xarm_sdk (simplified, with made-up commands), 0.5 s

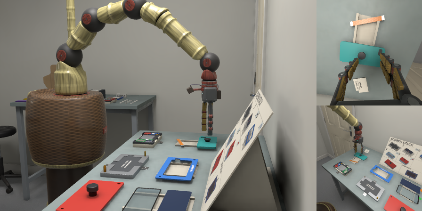R 719 -199 65, -1 0 -100, -14 99 0, 67. Camera 700 -1575 389, -14 98 -16, 99 14 -2
arm.set_servo_cartesian([718.8, -198.9, 65.2, 179.8, -0.3, -171.9])
arm.set_gripper_position(433)

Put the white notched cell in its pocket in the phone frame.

arm.set_servo_cartesian([832.7, -226.0, 58.5, 180.3, 0.6, -165.7])
